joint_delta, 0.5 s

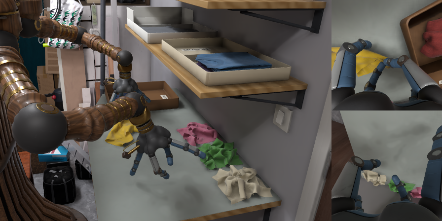R joints 72 81 -112 128 43 -71 1, 612 -345 892, 43 -8 -90, 40 91 11, 54, tips 0 -37 179, 145 0 158, 0 37 179, -146 0 157. L joints 67 75 -107 125 68 -84 -7, 522 282 865, 0 0 -100, -37 93 0, 0, tips 0 0 172, 69 -2 183, 0 -18 176, -146 0 158. Torso joints 351. Camera 379 -1275 1552, 21 89 -41, 98 -22 3

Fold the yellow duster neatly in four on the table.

R461482516546543440548500t500500500i501500499m500500500r500500500 Lt500489492i500500500m500513493r500500500
